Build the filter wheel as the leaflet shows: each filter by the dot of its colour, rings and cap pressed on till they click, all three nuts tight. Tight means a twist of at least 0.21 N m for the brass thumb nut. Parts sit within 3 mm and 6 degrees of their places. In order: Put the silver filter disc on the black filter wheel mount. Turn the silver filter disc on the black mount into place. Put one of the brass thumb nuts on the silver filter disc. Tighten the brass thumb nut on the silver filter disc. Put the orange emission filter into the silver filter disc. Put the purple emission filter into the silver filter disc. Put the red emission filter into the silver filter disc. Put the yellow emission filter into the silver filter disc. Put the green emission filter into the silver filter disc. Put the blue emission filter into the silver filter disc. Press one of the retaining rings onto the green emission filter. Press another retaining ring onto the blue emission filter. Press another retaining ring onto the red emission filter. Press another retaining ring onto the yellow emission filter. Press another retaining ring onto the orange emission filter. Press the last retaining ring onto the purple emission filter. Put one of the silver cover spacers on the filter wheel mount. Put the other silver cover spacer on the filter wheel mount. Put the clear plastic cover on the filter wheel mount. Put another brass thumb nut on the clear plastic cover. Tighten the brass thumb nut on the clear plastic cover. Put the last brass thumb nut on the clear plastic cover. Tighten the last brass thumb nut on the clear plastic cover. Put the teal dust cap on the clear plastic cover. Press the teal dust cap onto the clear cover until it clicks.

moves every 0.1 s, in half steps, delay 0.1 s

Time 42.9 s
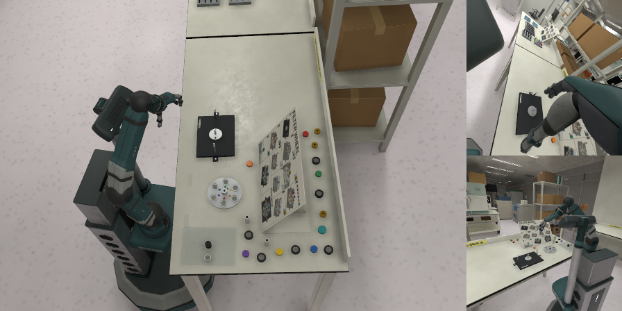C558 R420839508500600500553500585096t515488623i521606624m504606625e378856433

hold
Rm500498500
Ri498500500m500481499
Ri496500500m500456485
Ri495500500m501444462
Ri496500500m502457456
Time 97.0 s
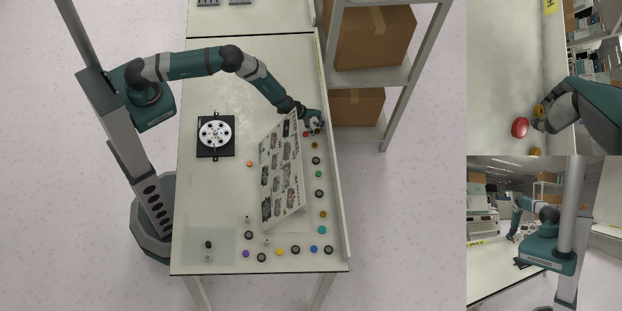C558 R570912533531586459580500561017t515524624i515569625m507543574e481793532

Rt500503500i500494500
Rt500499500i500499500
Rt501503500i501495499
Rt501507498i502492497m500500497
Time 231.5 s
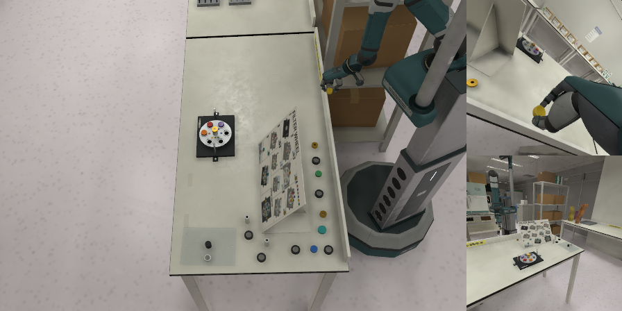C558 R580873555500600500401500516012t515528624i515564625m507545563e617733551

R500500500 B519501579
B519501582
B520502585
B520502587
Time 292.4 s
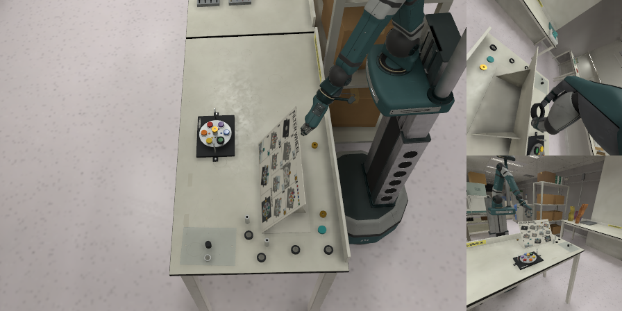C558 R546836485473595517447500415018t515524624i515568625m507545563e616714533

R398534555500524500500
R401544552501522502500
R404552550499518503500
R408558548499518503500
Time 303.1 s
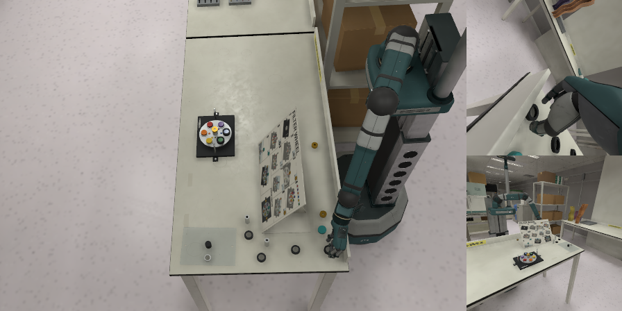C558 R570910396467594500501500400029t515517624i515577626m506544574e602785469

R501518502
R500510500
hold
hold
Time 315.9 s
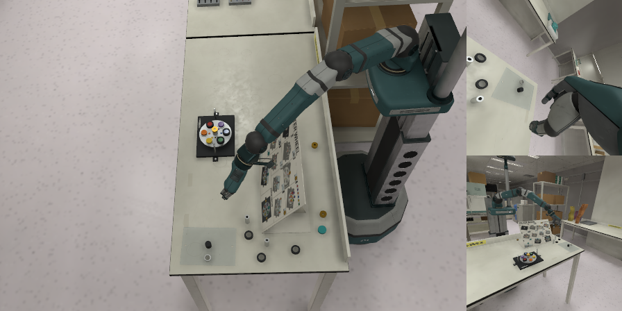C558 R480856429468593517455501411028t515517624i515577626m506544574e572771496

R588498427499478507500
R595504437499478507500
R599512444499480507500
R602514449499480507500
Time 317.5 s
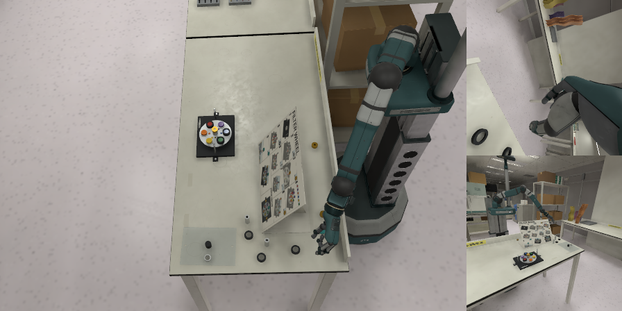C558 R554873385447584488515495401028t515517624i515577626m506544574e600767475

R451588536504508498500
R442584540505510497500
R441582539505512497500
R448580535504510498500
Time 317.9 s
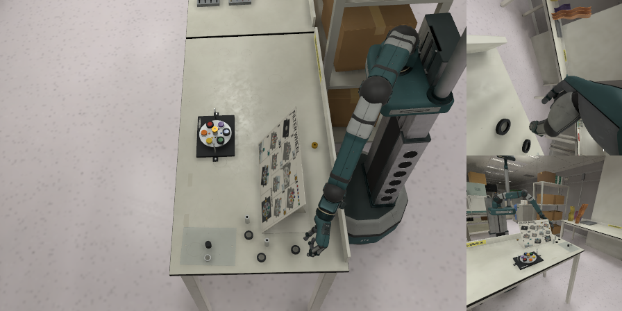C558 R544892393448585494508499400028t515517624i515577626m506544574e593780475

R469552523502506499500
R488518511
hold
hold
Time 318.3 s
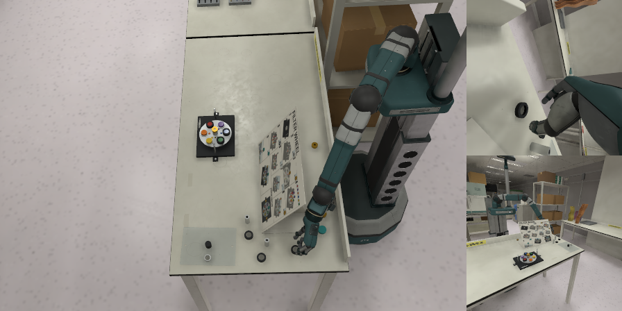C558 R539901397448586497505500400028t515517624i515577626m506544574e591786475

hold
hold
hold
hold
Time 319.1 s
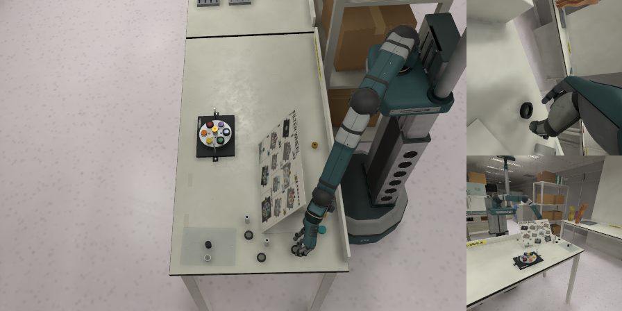C558 R539906397448586498505500400028t515517624i515577626m506544574e591791475

R501526502
R501518502
hold
hold
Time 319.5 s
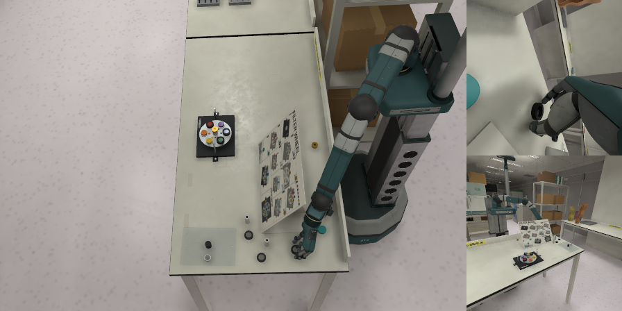C558 R538912397448586497505500400028t515517624i515576625m506544574e591798475

R500504500t500505500i500495500
hold
Ri500495500
Rt501504500i500494500
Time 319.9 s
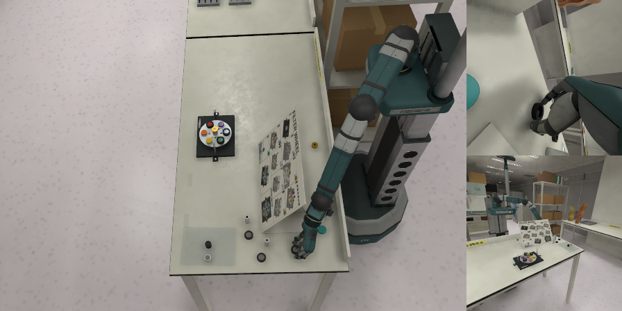C558 R538912397448585497505500400024t514520624i515574626m506544574e591798475

R501504502t501504500i500494500
Ri500493499
Rt501504500i501493499
Rt501504500i501493500
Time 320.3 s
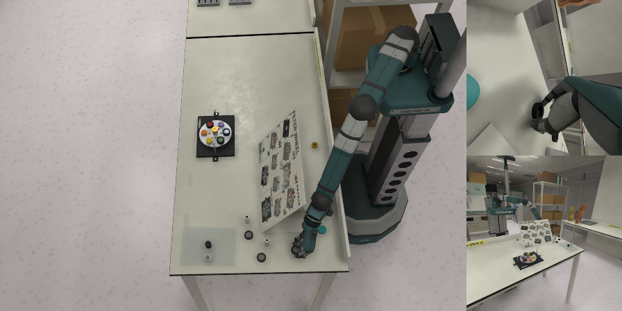C558 R539912397448585497505500400019t514522624i515569625m506544574e591798475

Rt502502500i501497500
Rt502506499i501494499m500500498
Rt501508499i501493498m500500497
Rt501510498i501491498m500500497
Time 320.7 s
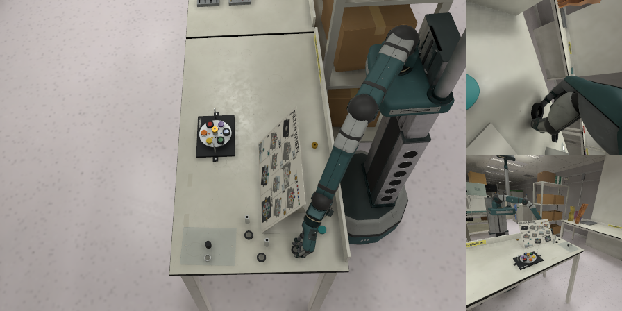C558 R538912397448585497505499400018t514523624i515568626m506544573e591798475

Rm500500497
Rm500500497
hold
R501496502t502508499m500500497
R504458498
R506412494502498499500t501507499i501492498m500500497
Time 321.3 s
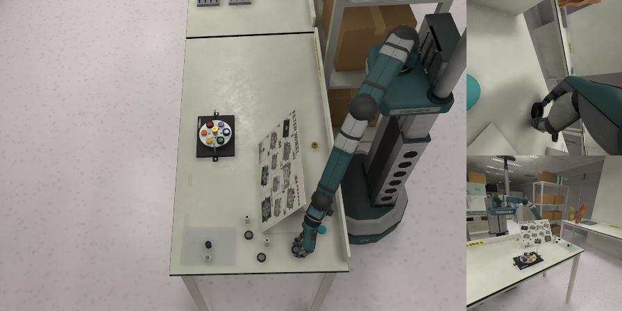C558 R539912397448586497505500400017t515524624i515568626m506544568e591797475

R515386490502496499500t500506499i501493499m500500497
R523386488504496498500i501494499m500501498
R524388482505496497500
R524388480505496497500t500507498i501492498
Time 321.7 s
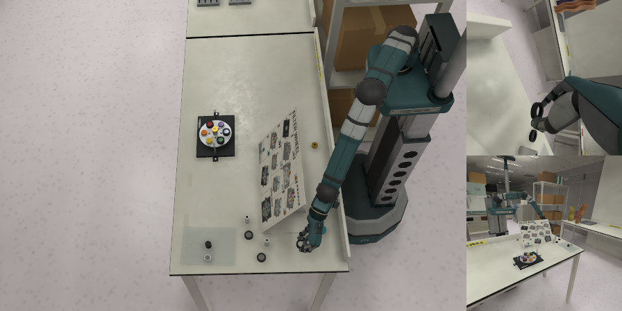C558 R543886394449586497508501400018t515523625i515568626m506544565e594774476

R524388482504496498500t500508498
R521388489504496498500t500509498i501491498m500500499
R510388497504498498500i501492498
R492388507504502498500
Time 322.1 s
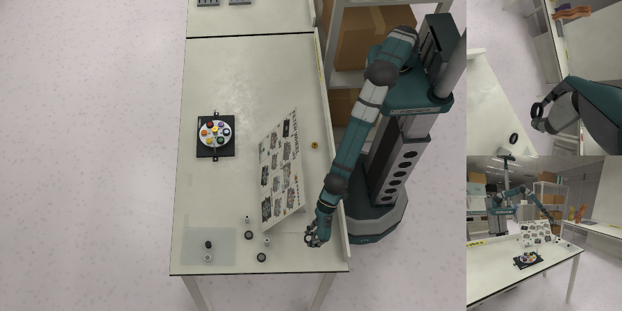C558 R547866391450587498510503401018t515523624i515567625m506545564e598762479

R466404525502508499500m500500499
R442424545502512499500
R424454562500516500500t500508499i501493499
R413478570498518501500t500507499i501494499m500500501
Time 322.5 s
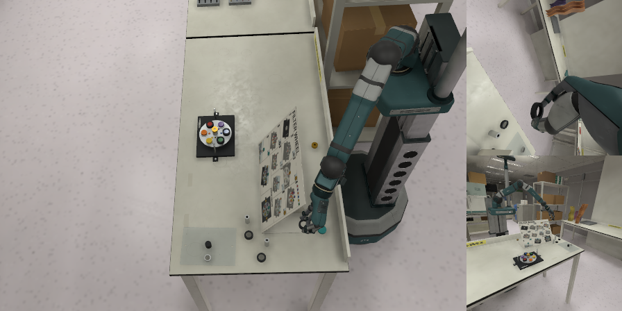C558 R539847398451587501505504400018t515523624i515567625m506545563e599749486

R411492575498518501500t500505499i500496499m500500502
R413496579498518501500m500499503
R419500585500518500500i501495499m500499503
R421502589500518500500
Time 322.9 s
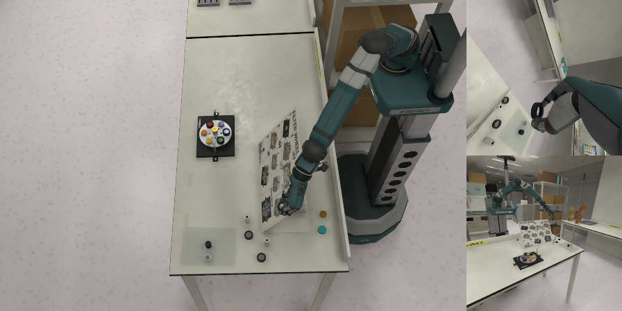C558 R522846414451587507491503400018t515523624i515568625m506544565e593745493

R423504589500518500500
R427506592500518500500
R431508595500518500500
R432508596500520500500
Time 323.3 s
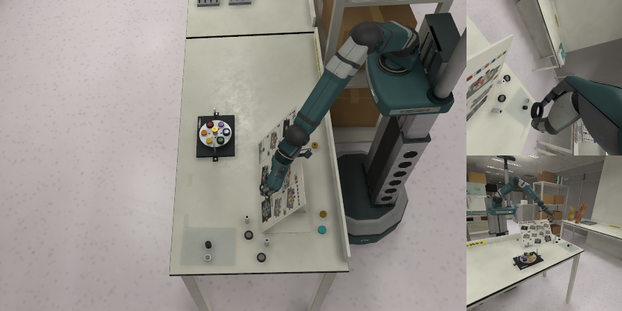C558 R507847432452587513478503403018t515523624i515568626m506544567e587743500

R433514598500520500500
R433518595501518502500
R435526594501518502500
R437530593500518500500
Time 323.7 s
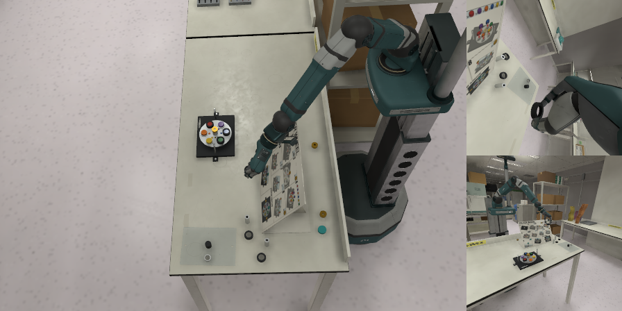C558 R492851455454587521463503407018t515523624i515568626m506544567e579744509

R437534593500518500500
R439538592501518502500
R440544591499518503500
R441548589499518503500
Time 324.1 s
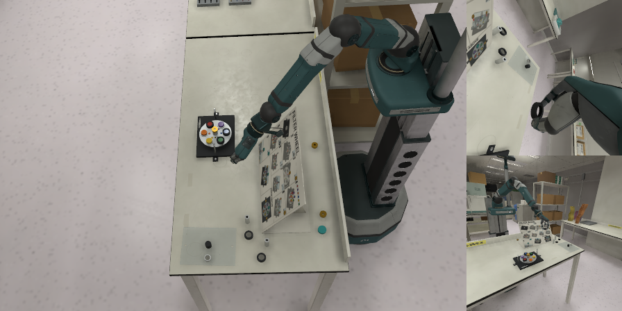C558 R482858472457587526452503412018t515523624i515568626m506544567e573748514

R440550587499518503500
R442552586501516502500t501505499i500494499m500500501
R444556585501516502500i500495499
R446558584499516503500i501494499
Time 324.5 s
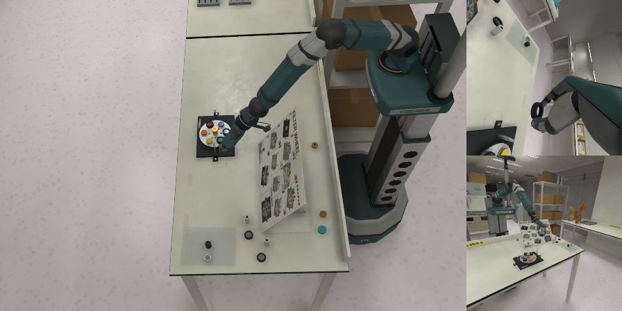C558 R469870492460586531441502419017t515523624i515568626m506543567e563760522

R446558584499516503500t500506499
R445560582499514503500t500507499i501492498m500501499
R446560581501514502500t500508499m500501498
R449564578501514502500i501491498
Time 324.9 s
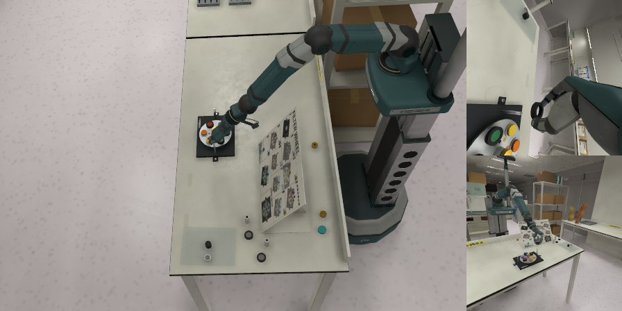C558 R459881507462586534433501426017t515523624i515567626m506544567e557769527

R460578560499510503500t501509498m500500497
R474588539499506503500m500500497
R488562520
hold
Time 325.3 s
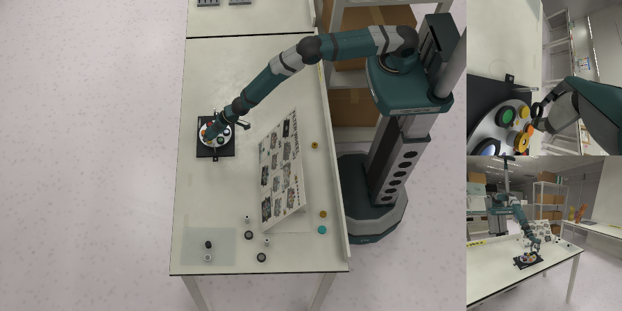C558 R452899519465586537428500430017t515524624i515567625m506544563e552790533

R500500500
R502500499500500500500t500506499i500494499m500500501
Rt500504499i500496499m500500502
Rm500500503
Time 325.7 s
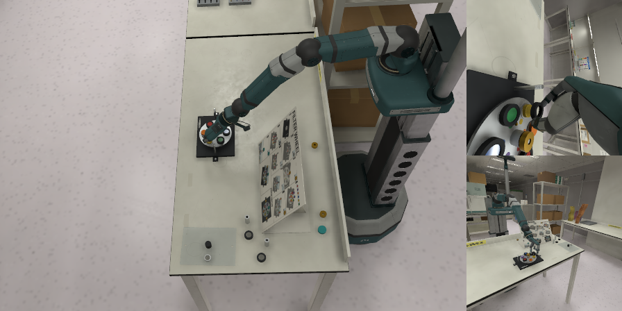C558 R452899519464586537428500430017t515524624i515568626m506544563e552790533

Rm500500503
Rm500500503
hold
hold
R498506501
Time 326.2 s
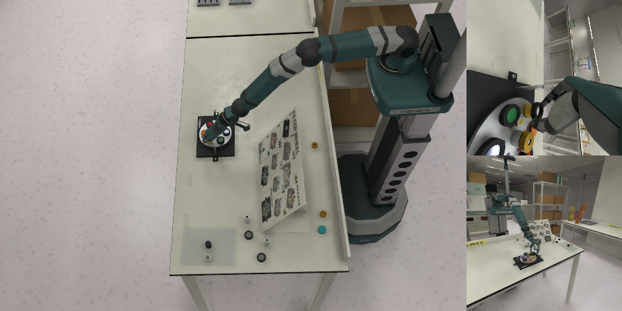C558 R452899519464586537428500430018t515523624i515568625m506544567e552790533

R497512504
R497518504
R498518501
R500518500
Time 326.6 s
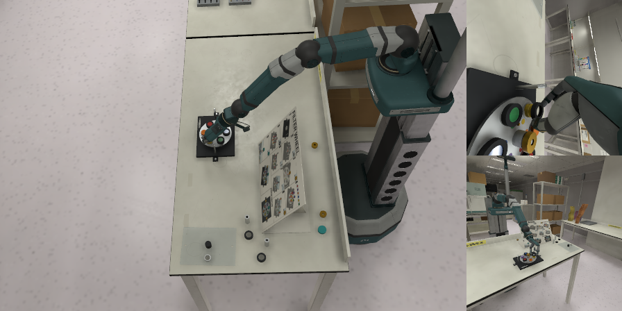C558 R451901520464586537428500431018t515523624i515568625m506544567e551794533

R500512500
R500512500
R500510500
R500508500
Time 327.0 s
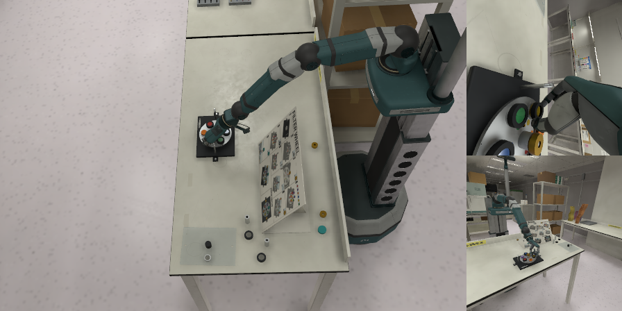C558 R451904520464586537428500431018t515523624i515568625m506544567e551796533

R500506500
R500506500
hold
R500500500t501506499i501494499
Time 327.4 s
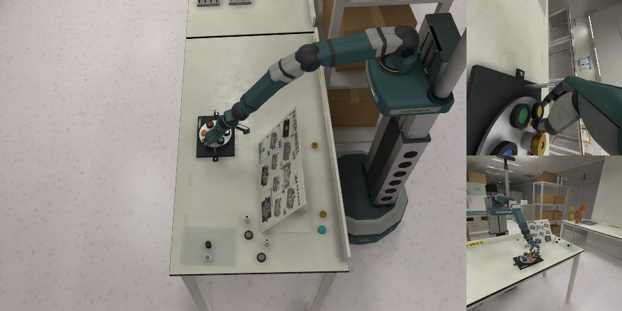C558 R451905520464586537428500431018t514523624i515568625m506544567e551797533

R500498500t501507499m500500499
Rt501508499i501493499
Rt501505500i501495499
hold
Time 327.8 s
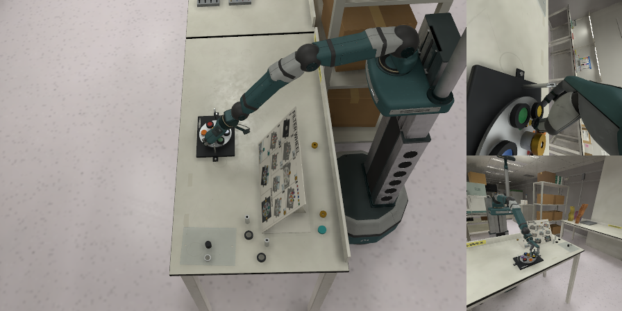C558 R451905520464586537428500431018t514523624i515568626m507544566e551797533

Rm500500501
Rt500504499i500497499
Rt500501500i500499500
Rt500499500i500501500m500500499
Rt500497500i500503500m500500499
Rt500496500i500504500
hold
Rt500499500i500504500m500500502
Rt501500500i500502500m500499505
Rt501501500m500500506
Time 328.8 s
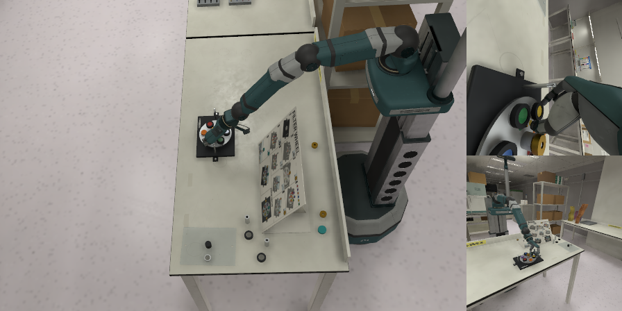C558 R451905520464586537428500431025t514519624i515573626m507544567e551797533

Rm500500505
Rm500500503
Rm500500502
hold
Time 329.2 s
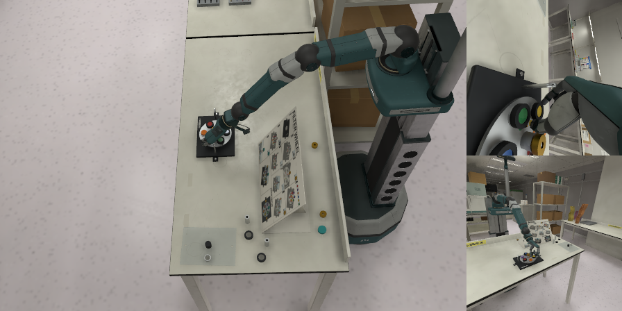C558 R451905520464586537428500431024t515520624i515574626m507543574e551797533

R500492500
R504454500497502499500
R513416502495504498500t500499500
R531400506491508496500
R547404511487514493500i500501500
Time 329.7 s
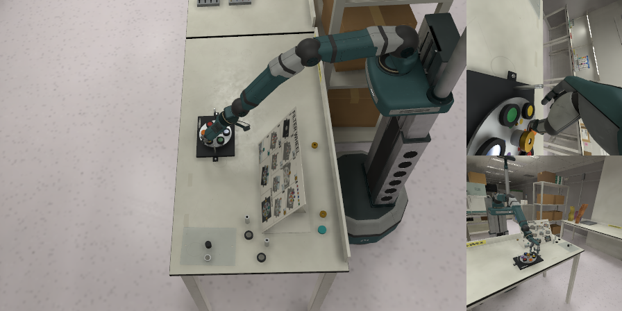C558 R452896520465586536427499432024t515520624i515574626m507544574e552787533

R562412514484518491500
R570418516482522487500
R575422516479524486500
R575422516479526486500t501499500i500501500
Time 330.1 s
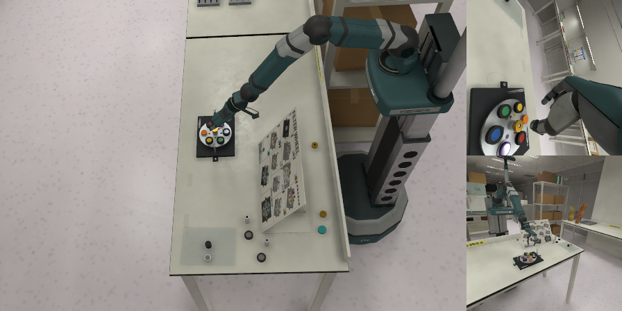C558 R466875522475592529418496443025t515519624i515575626m507544574e560758535

R576424518480526488500
R576422518480526488500t500498500i500501500
R576424518482526487500
R576424518482526487500i500501500
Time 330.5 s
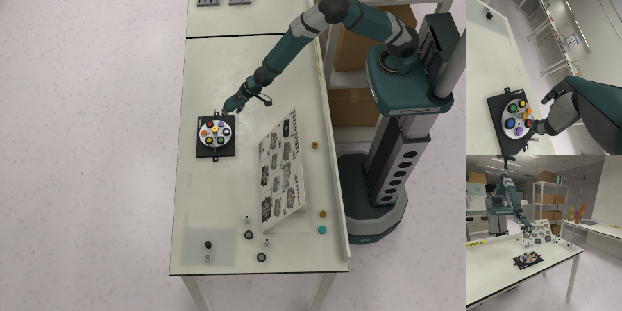C558 R481861524484597519410494458026t515518624i515576626m507544574e569743537

R576424518482526487500
R578424517482526487500t500499500i500501500
R578422517482528487500i500501500
R572428515483526489500
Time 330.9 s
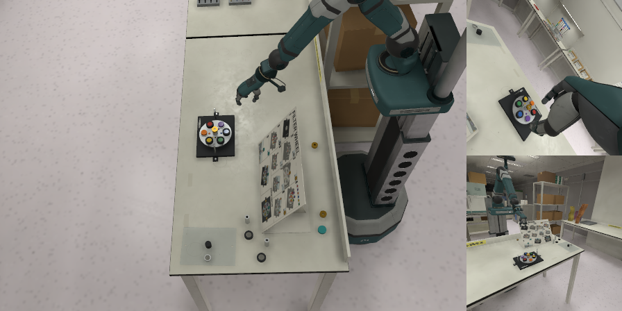C558 R497845526494600508403496475028t515517624i515576626m507544574e585727540

R546456509489516492500
R516484505
hold
hold
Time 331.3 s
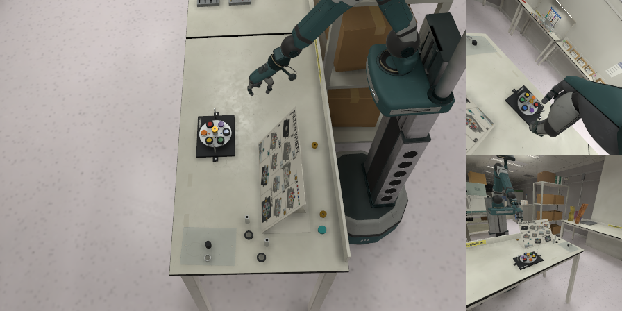C558 R507835528499600500401499488029t515517624i515577626m507544574e596720542

hold
hold
R501500502
R501500502
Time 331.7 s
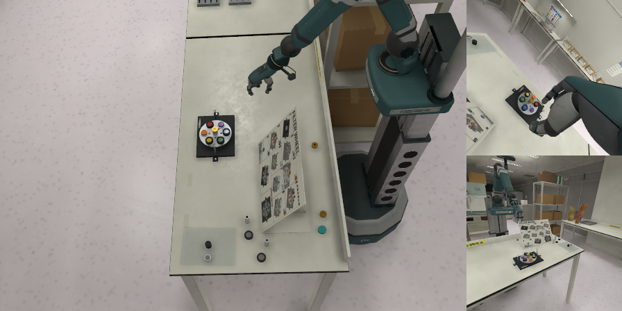C558 R507835528500600500401500488029t515517624i515577626m507544574e596720542

hold
hold
B500500501
B500500506
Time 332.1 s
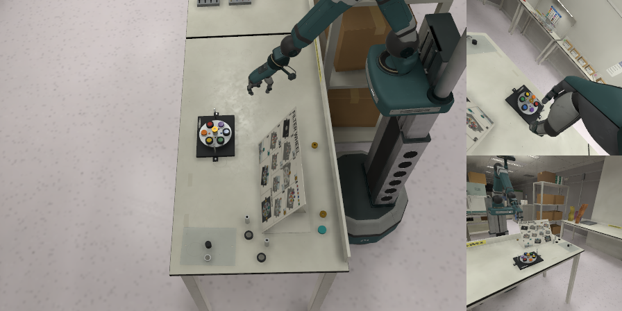C558 R507835528500600500401500488029t515517624i515577626m507544574e597720543

B500500513
B500500520
B500500527
R501500497 B500500534
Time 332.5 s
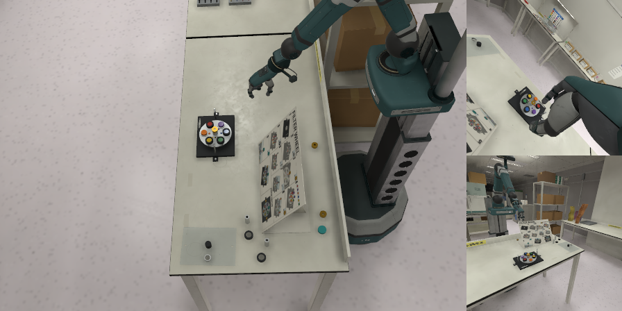C558 R508836523500600500401500484029t515517624i515577626m507544574e597720541

B500500540
B500500545
B500500551
B500500557
